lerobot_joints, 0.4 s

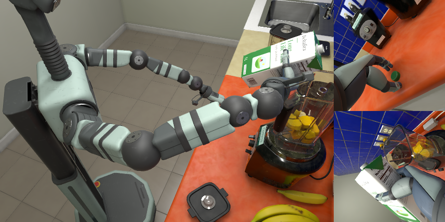R joints 138 56 51 61 15 -41 72, 660 -376 544, 57 76 32, 61 -12 -79, 59, tips 13 7 107, 17 81 107, 3 76 106, -11 76 103. L joints 84 -10 29 33 0 -10 -41, 690 -52 18, 16 -13 -98, -79 57 -20, 44, tips 13 -10 104, 20 -66 105, 5 -66 105, -8 -34 55. Torso joints 807. Camera 173 -771 955, 21 65 -73, 93 -37 -6
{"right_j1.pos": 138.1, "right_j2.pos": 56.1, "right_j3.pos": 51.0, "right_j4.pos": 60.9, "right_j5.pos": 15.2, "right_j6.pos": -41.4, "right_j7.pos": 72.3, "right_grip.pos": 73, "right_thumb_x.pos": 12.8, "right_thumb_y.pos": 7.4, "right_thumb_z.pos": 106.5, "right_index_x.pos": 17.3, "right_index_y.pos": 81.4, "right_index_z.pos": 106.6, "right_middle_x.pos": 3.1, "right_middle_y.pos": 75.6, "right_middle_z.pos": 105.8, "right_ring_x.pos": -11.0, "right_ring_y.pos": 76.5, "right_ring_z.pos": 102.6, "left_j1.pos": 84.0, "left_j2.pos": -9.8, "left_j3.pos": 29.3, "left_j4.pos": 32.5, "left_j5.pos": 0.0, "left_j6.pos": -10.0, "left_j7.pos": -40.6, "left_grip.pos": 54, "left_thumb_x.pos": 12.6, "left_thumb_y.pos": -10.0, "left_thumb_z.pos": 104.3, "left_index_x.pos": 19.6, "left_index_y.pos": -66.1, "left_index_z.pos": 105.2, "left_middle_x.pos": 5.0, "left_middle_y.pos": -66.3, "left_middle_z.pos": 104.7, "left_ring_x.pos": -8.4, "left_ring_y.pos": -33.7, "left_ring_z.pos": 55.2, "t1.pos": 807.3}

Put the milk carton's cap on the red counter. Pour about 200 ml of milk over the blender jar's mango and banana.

{"right_j1.pos": 138.1, "right_j2.pos": 55.8, "right_j3.pos": 51.3, "right_j4.pos": 60.8, "right_j5.pos": 15.4, "right_j6.pos": -41.4, "right_j7.pos": 72.9, "right_grip.pos": 54, "right_thumb_x.pos": 19.8, "right_thumb_y.pos": 24.8, "right_thumb_z.pos": 106.2, "right_index_x.pos": 16.3, "right_index_y.pos": 75.4, "right_index_z.pos": 107.8, "right_middle_x.pos": 3.8, "right_middle_y.pos": 64.7, "right_middle_z.pos": 104.9, "right_ring_x.pos": -11.2, "right_ring_y.pos": 74.3, "right_ring_z.pos": 102.8, "left_j1.pos": 83.4, "left_j2.pos": -9.7, "left_j3.pos": 29.2, "left_j4.pos": 32.5, "left_j5.pos": -0.2, "left_j6.pos": -9.7, "left_j7.pos": -40.7, "left_grip.pos": 60, "left_thumb_x.pos": 12.3, "left_thumb_y.pos": -5.5, "left_thumb_z.pos": 105.4, "left_index_x.pos": 19.6, "left_index_y.pos": -66.3, "left_index_z.pos": 105.3, "left_middle_x.pos": 5.0, "left_middle_y.pos": -66.1, "left_middle_z.pos": 104.7, "left_ring_x.pos": -8.4, "left_ring_y.pos": -34.0, "left_ring_z.pos": 54.8, "t1.pos": 807.2}
